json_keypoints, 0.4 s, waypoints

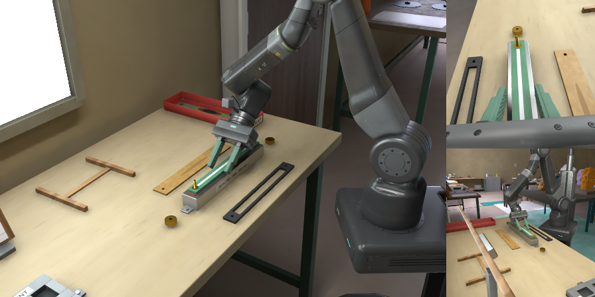R 488 -91 55, 43 63 -64, 83 -56 0, 42. Base. Camera 458 975 705, 2 -87 -49, -100 0 -3
{"arm": {"points": [435.9, -166.6, 131.6, 461.8, -73.0, 54.6, 513.3, -108.0, 54.5]}, "base": [0.0, 0.0, 0.000]}

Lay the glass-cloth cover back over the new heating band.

{"arm": {"points": [436.3, -167.7, 145.7, 462.7, -73.9, 69.1, 514.1, -108.9, 69.2]}}
